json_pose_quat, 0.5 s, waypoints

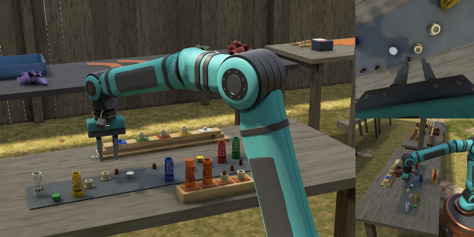R 679 367 70, 1 -1 -100, 0 100 -1, 34. Camera -786 497 634, 93 -22 -30, -24 -97 -3
{"arm": {"position": [0.679, 0.367, 0.070], "rotation": [0.004, 0.002, 1.000, -0.004], "gripper": 0.034}}

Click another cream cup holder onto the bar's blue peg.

{"arm": {"position": [0.658, 0.382, 0.053], "rotation": [0.002, 0.001, 1.000, -0.002]}}
